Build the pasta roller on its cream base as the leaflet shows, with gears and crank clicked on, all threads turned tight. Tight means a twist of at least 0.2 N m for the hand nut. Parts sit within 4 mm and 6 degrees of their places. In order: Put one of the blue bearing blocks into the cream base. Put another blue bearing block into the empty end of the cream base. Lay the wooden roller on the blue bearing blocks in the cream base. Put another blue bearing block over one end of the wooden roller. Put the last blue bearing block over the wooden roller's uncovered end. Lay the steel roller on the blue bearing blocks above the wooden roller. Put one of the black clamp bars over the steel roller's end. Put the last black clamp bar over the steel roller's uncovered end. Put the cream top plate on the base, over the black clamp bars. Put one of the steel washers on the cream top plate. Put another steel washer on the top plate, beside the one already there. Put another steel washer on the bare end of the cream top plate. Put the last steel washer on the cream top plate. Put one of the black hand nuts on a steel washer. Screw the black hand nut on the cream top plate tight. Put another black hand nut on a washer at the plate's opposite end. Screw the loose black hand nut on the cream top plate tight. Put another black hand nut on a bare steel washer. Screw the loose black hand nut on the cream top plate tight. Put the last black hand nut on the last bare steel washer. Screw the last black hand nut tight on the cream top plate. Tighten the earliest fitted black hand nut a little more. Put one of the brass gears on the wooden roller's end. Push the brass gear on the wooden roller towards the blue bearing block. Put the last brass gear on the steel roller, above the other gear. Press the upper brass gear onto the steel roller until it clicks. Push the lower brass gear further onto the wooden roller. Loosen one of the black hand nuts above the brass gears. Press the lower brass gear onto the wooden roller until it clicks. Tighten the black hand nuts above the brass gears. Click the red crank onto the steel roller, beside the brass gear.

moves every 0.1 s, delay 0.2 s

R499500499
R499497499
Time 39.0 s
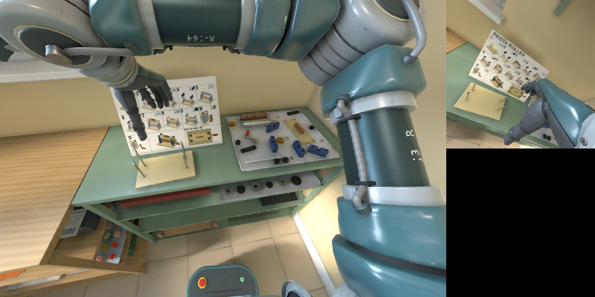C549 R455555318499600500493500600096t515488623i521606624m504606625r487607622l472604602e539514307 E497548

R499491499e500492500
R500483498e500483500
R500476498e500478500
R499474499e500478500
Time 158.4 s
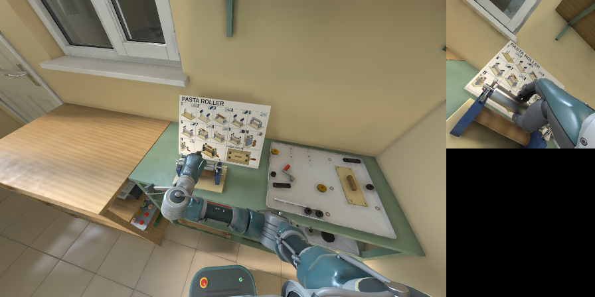C549 R471630340512579560516439577024t514527624i524565625m506566625r490542556l478542551e541631276 E497548

R500499499497500500500
R501499501491500502500
R501500503485499504500
R501501504482498504500
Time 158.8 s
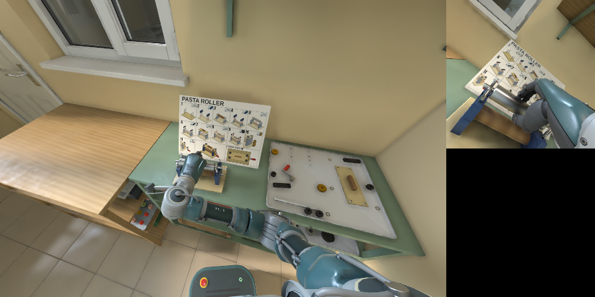C549 R471630340511581558516441579024t514527624i524565625m506566625r490542556l478542551e541631276 E497548

R501501503484499503500
R501502501492500502500e498498503
R500504499498500501500
R500504498
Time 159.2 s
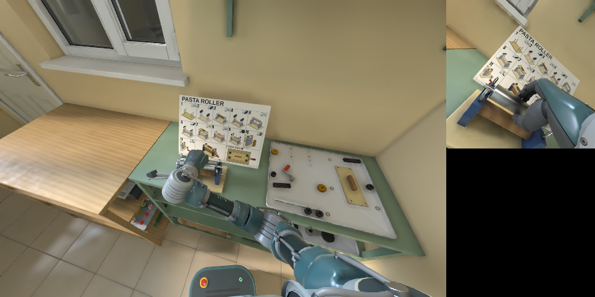C549 R471632341506593537518462591024t514527624i524565625m506566625r490542556l478542551e538630276 E497548

R499504498
R499504499t504532487m500486494
R499504499
R499504499
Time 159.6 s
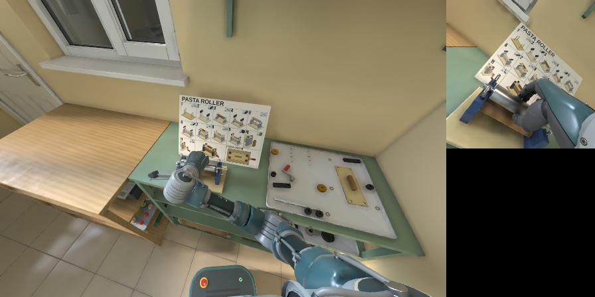C549 R472635341505593537518463591024t514527624i524565625m506566625r490542556l478542551e539631276 E497548

R499504499
R499504499
R499504498
R500504498
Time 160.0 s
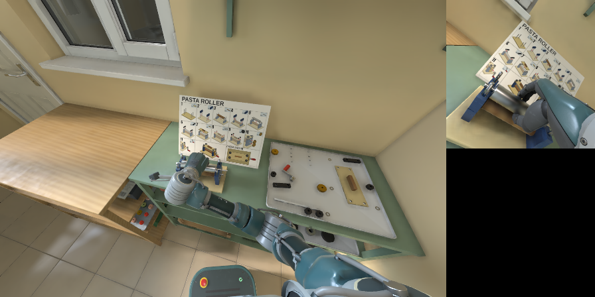C549 R471637341505593537518462591024t514527624i524566625m507566625r490542556l478542551e539631275 E497548

Rt504528489m499485494
R499498499t503523491i498485495m499486495
hold
hold
